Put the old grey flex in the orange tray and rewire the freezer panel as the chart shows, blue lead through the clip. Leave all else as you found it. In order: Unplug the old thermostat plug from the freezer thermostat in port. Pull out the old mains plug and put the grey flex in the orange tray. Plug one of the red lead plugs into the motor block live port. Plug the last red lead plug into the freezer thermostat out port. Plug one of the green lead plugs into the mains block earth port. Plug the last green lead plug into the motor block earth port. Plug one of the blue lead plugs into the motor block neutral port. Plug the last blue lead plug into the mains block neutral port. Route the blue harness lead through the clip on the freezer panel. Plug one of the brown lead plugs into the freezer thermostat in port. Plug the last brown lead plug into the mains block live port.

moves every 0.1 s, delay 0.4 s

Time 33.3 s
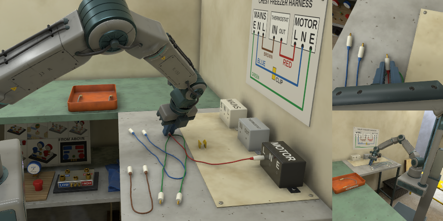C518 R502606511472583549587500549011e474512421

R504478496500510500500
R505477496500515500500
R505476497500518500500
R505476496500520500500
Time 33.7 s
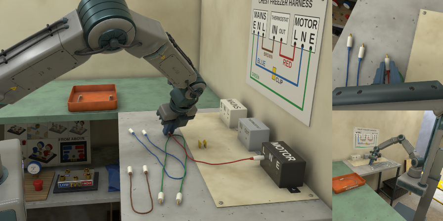C518 R503604511474583550588500547011e472510421

R507479494500520500500
R510484492501520500500
R515491489501520500500
R518496486500520500500
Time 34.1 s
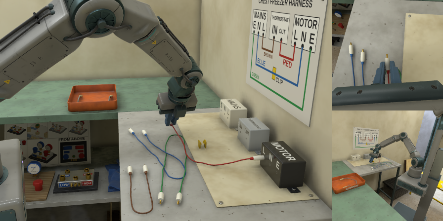C518 R505594509485583554596500527011e465499418

R519500485500520500500
R519501485500520499500
R520501484500520499500
R520501484500520500500
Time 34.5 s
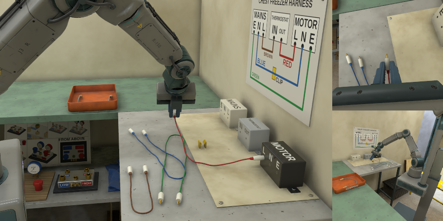C518 R509589506501582557600500498011e459492417

R520502484500520500500
R519502484499520500500
R520501484499520499500
R520501485500519499500
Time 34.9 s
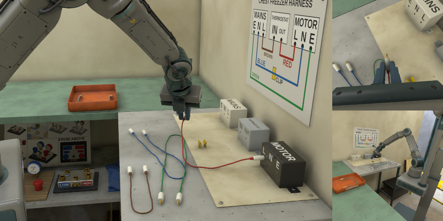C518 R518589499517582554595500470011e456489419

R520502484500520500500
R520501484500520500500
R520501485500520499500
R519502485500520499500
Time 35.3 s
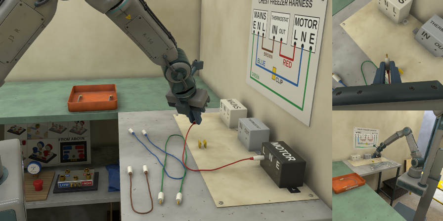C518 R526590493532583547583500444011e453486425

R519503486500520500500
R520505489500520500500
R520509493499520500500
R519512497499520500500
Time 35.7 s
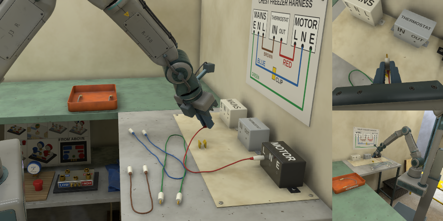C518 R534591487543582536564500423011e450486434

R517513500500519499500
R515514501500518499500
R512512501500514499500
R508508502499509500500
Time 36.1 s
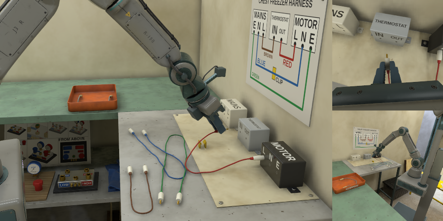C518 R542595483551583522540500408011e449489450

R504504500500505500500
R502501500
hold
hold
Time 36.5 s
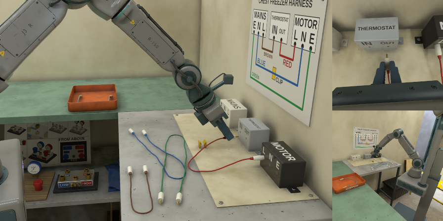C518 R548600483556582510518500402011e449496464

R505500499
R510500498
R511500499
R510500501
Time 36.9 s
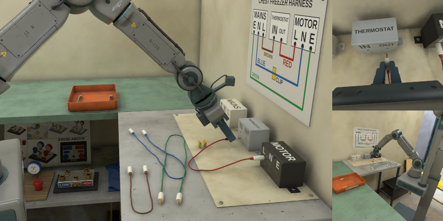C518 R549600484556583509515500401011e449497465

R509500501
R510500500
R511500501
R511500501
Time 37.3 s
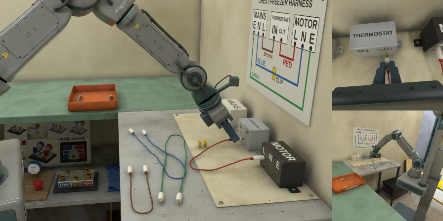C518 R553600483556583509515500401011e451499465

R510500501
R508500501500499499500
hold
hold
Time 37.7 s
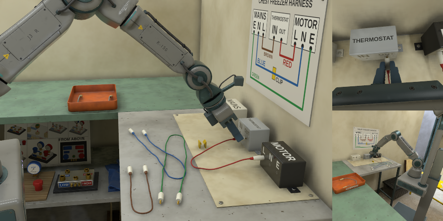C518 R555600484555583509515500401011e452501465

R501500500
R498500500
R497500499
hold
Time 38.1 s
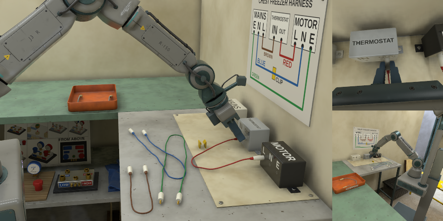C518 R556600484554584509516500401011e453501465

hold
R499500499500501501520
R500498499
R496491500
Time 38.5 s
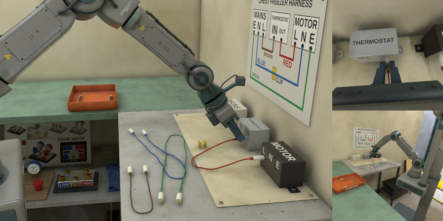C518 R556600484556583509516500401011e453500465

R492483499499502500500
R487476499500508500500
R484474498500514500500
R484476495500518500500
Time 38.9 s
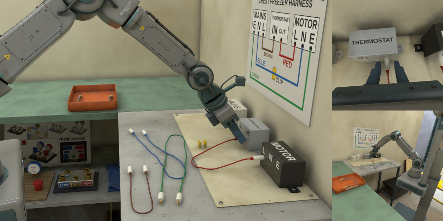C518 R556600483555583509515501401031e452500465

R483481489500519500500
R483489482500520500500
R482496476500520500500
R481500474500520500500
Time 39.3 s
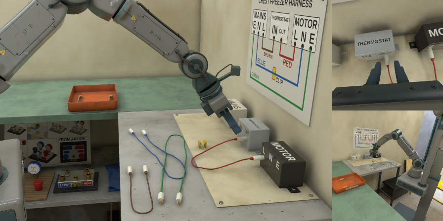C518 R550591483556583501502500400031e441496473

R481501473500519500500
R481500473499519500500e486510520
R482500473499520500500e488512519
R482500473500520500500e490511516
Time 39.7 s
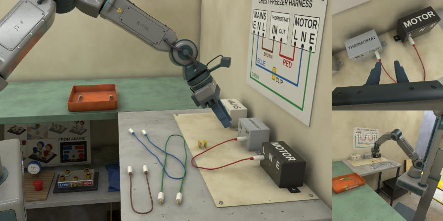C518 R543587475554583486474500403031e433497481

R481500472500519500500
R481500473500519500500
R481501474500519500500
R482501473500520500500
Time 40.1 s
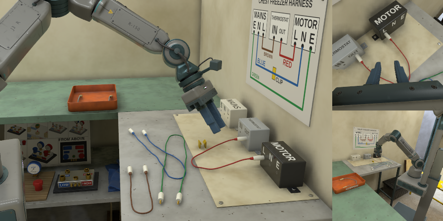C518 R536587463548583471449500414031e428500487

R481501472500520500500
R481500473500519500500
R481500474500519500500
R482501473500519500500
